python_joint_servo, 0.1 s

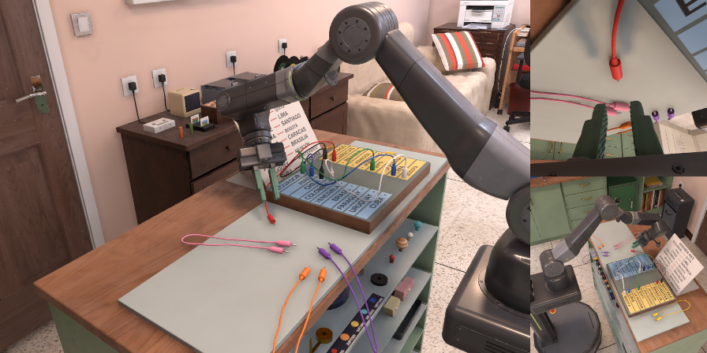R joints -3 59 52 26 101 39, 602 66 78, -52 40 -76, -61 -79 0, 22. Torso joints 464. Base. Camera 38 799 562, 56 -71 -43, -80 -60 -4
arm.servo_j([-0.053, 1.030, 0.900, 0.451, 1.767, 0.674])
arm.gripper.move(0.022)
torso.move(0.464)
base.move(0.000, 0.000, 0.000)

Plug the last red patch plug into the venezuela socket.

arm.servo_j([-0.053, 1.035, 0.902, 0.450, 1.761, 0.671])
